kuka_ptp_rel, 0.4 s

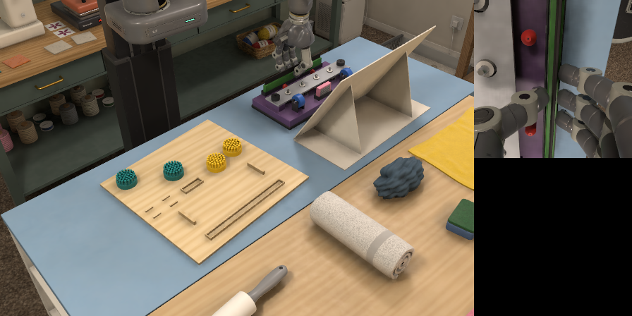R joints -92 60 -64 113 -93 -73 6, 403 328 937, -8 -1 -100, -99 -11 8, 7, tips 0 -16 176, 30 13 178, 0 14 178, -30 14 178. Torso joints 849. Base. Camera 1562 -632 1808, -65 41 -64, 56 83 -4

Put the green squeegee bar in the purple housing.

PTP_REL {A1 0.05, A2 0.06, A3 0.10, A4 -0.04, A5 0.04, A6 0.06, A7 -0.02}
GRIP(11.2)
SET_thumb({thumb_x 0.0, thumb_y -15.9, thumb_z 5.1})
SET_index({index_x 0.0, index_y 12.7, index_z 4.0})
SET_middle({middle_x 0.0, middle_y 8.7, middle_z 2.6})
SET_ring({ring_x 0.0, ring_y 11.4, ring_z 4.0})
